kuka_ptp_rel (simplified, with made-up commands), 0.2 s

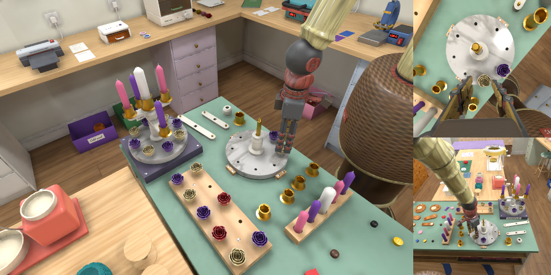R joints -32 13 38 105 0 22 32, 419 244 88, 1 1 -100, 1 -100 -1, 49. Torso joints 276. Camera 468 812 639, 25 -67 -70, -96 -28 -7

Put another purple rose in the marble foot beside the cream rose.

PTP_REL {A1 -3.13, A2 1.36, A3 -1.39, A4 -2.55, A5 -0.09, A6 2.49, A7 1.89}
